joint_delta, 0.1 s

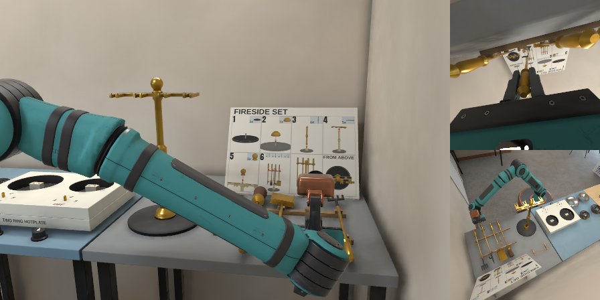R joints 75 35 85 85 78 -119, 501 -828 64, 98 10 -18, -11 99 0, 18. Base. Camera -295 -881 425, 93 29 -23, 29 -96 -2

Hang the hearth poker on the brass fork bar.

R500497500501500499482 B500500500
